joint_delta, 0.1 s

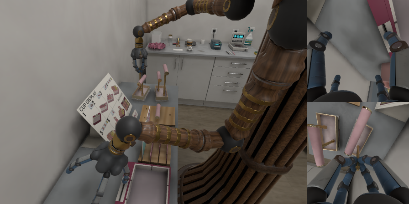R joints 72 88 -112 99 84 -69 56, 616 -503 207, 0 0 -100, 90 -44 0, 7, tips 0 -14 178, 13 1 178, 0 13 178, -13 0 179. L joints 78 -10 -60 120 -4 -87 -7, 604 338 118, 46 8 -88, -86 -22 -47, 195, tips 0 110 179, 110 0 179, 0 -110 179, -110 0 179. Torso joints 541. Base. Camera 352 667 719, 11 -82 -56, -99 -14 2

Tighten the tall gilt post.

R504490509501493490734493t500514492i479499487m499479487r522500486 L500499501499500501499500m500500500r500500500 T501 B500500500
